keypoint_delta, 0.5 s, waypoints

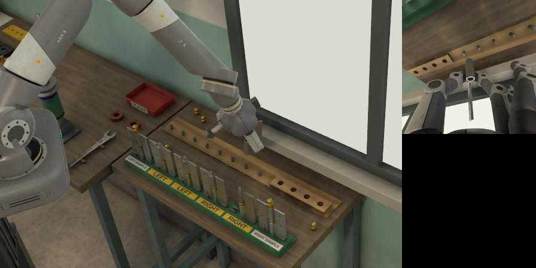R -25 1239 1365, 25 95 18, -38 -7 92, 0, tips 0 -13 176, 30 99 175, 0 9 178, -30 100 174. Camera 1365, -9 65 75, 99 14 0

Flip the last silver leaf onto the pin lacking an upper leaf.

R507465507445511468458510480t500506498i500496501m500490496r500496501
